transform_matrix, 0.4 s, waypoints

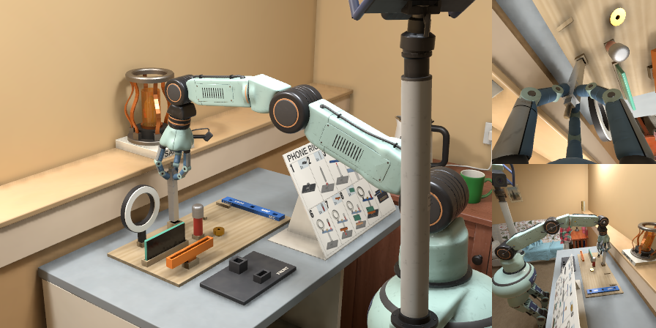R 726 22 1039, 17 0 -99, -49 87 -8, 13, tips 0 -16 145, 10 6 143, -13 9 145. Base. Camera -494 1313 1719, 56 -75 -34, -80 -60 1
matrix: -0.853 -0.493 0.172 0.726 -0.500 0.866 0.004 0.022 -0.151 -0.082 -0.985 1.039; gripper: 0.013; thumb: 0.000 -0.016 0.145; index: 0.010 0.006 0.143; middle: -0.013 0.009 0.145
base: 0.000 0.000 0.000

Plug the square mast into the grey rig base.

matrix: -0.853 -0.493 0.172 0.726 -0.500 0.866 0.005 0.023 -0.151 -0.082 -0.985 1.042; gripper: 0.024; thumb: -0.001 0.017 0.122; index: -0.018 -0.010 0.121; middle: 0.020 -0.019 0.110
